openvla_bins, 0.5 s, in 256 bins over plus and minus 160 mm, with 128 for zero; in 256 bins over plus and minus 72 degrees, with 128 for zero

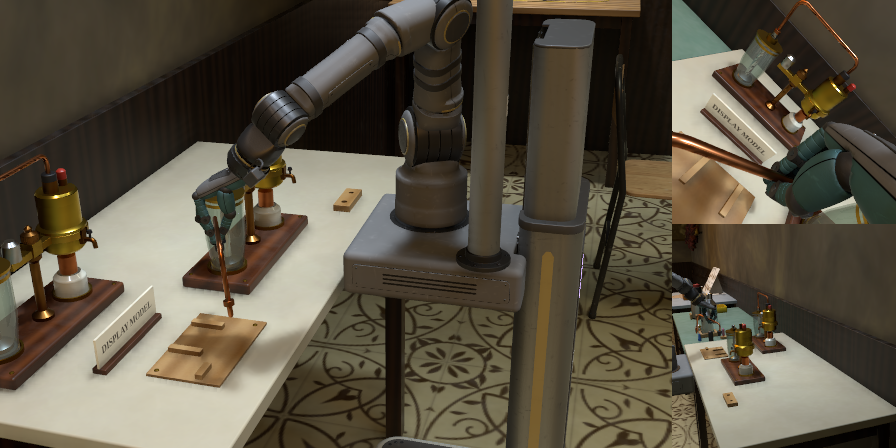R -182 17 1356, 1 93 37, -95 -11 30, 0, tips 13 34 103, 20 40 105, 5 41 103. Base. Camera 733, -3 -92 -40

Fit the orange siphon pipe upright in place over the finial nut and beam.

130 51 180 130 140 135 0 128 128 128 128 128 128 128 128 128 128 128 128
